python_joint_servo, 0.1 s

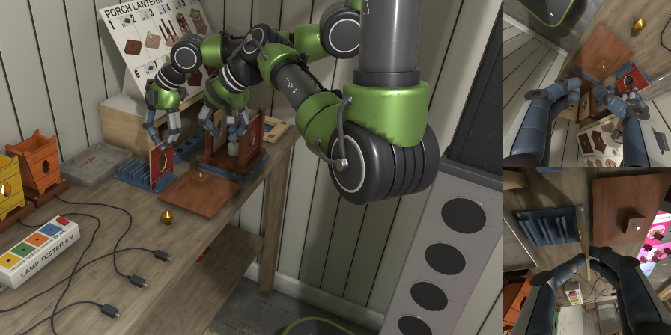R joints -29 21 62 1 -46 -155, 559 90 125, -14 24 -96, -98 -17 10, 0, tips 0 -8 144, 12 7 146, -12 7 146. L joints -34 -23 123 -34 -71 -98, 378 76 216, 21 -27 -94, 79 62 0, 17, tips 0 18 145, 12 -17 146, -12 -17 146. Torso joints 843. Base. Camera -115 742 668, 44 -71 -55, -83 -56 6
right.servo_j([-0.507, 0.362, 1.084, 0.009, -0.803, -2.706])
right.gripper.move(0.000)
right.move_thumb(0.000, -0.008, 0.144)
right.move_index(0.012, 0.007, 0.146)
right.move_middle(-0.012, 0.007, 0.146)
left.servo_j([-0.591, -0.402, 2.144, -0.598, -1.243, -1.710])
left.gripper.move(0.017)
left.move_thumb(0.000, 0.018, 0.145)
left.move_index(0.012, -0.017, 0.146)
left.move_middle(-0.012, -0.017, 0.146)
torso.move(0.843)
base.move(0.000, 0.000, 0.000)

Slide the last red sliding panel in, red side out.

right.servo_j([-0.507, 0.349, 1.164, 0.009, -0.870, -2.705])
right.move_thumb(0.000, 0.005, 0.138)
right.move_index(0.012, -0.003, 0.141)
right.move_middle(-0.012, -0.004, 0.141)
left.servo_j([-0.592, -0.402, 2.144, -0.599, -1.243, -1.709])
left.gripper.move(0.018)
